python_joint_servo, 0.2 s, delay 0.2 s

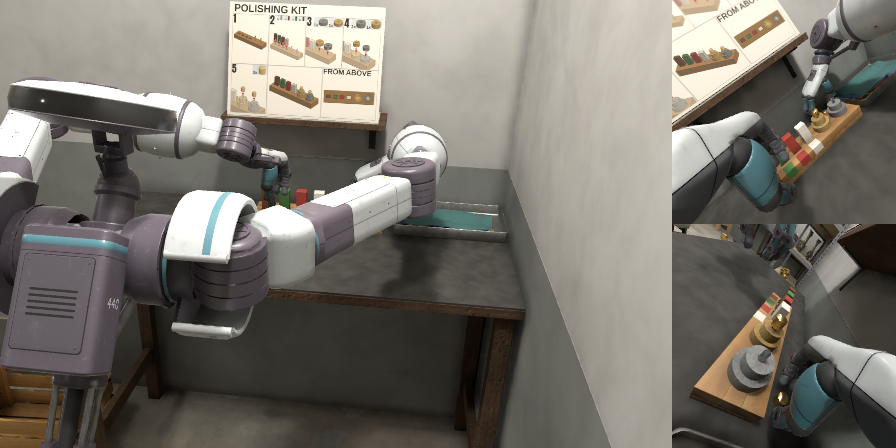R joints -53 140 82 44 133 -74 -89, 953 -389 834, 13 0 -99, 13 99 1, 37, tips 21 29 153, 30 87 155, 5 87 154. L joints 141 20 -100 110 51 -71 86, 748 -152 939, 21 -5 -98, -94 25 -21, 38, tips 22 -29 153, 29 -87 155, 5 -87 154. Torso joints 278. Base. Camera -769 -471 1582, 90 9 -43, 12 -99 3
right.servo_j([-0.920, 2.441, 1.425, 0.760, 2.329, -1.288, -1.553])
right.gripper.move(0.037)
right.move_thumb(0.021, 0.029, 0.153)
right.move_index(0.030, 0.087, 0.155)
right.move_middle(0.005, 0.087, 0.154)
left.servo_j([2.457, 0.354, -1.747, 1.925, 0.892, -1.243, 1.499])
left.gripper.move(0.038)
left.move_thumb(0.022, -0.029, 0.153)
left.move_index(0.029, -0.087, 0.155)
left.move_middle(0.005, -0.087, 0.154)
torso.move(0.278)
base.move(0.000, 0.000, 0.000)

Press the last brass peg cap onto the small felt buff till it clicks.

right.servo_j([-0.929, 2.443, 1.426, 0.756, 2.330, -1.282, -1.560])
right.move_index(0.030, 0.086, 0.155)
left.gripper.move(0.037)
left.move_middle(0.005, -0.088, 0.154)
